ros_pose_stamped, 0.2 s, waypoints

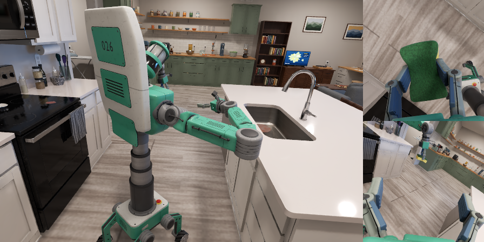R 356 -210 239, 28 96 -7, 93 -25 26, 116. L 535 363 151, 31 -1 -95, 0 -100 1, 42. Base. Camera -660 -949 624, 67 63 -39, 69 -72 4
right_pose: {position: {x: 0.3563, y: -0.2101, z: 0.2390}, orientation: {x: -0.523, y: -0.514, z: -0.592, w: 0.334}}
right_gripper: {position: 0.1160}
left_pose: {position: {x: 0.5348, y: 0.3634, z: 0.1515}, orientation: {x: 0.988, y: 0.000, z: 0.156, w: 0.003}}
left_gripper: {position: 0.0423}
base: {forward: 0.0000, left: 0.0000, turn_left: 0.000}

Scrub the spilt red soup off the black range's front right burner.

right_pose: {position: {x: 0.3562, y: -0.2123, z: 0.2386}, orientation: {x: -0.522, y: -0.512, z: -0.594, w: 0.335}}
left_pose: {position: {x: 0.5348, y: 0.3614, z: 0.1523}, orientation: {x: 0.987, y: 0.004, z: 0.158, w: -0.001}}
left_gripper: {position: 0.0408}
base: {forward: -0.0097, left: 0.0357, turn_left: 0.072}
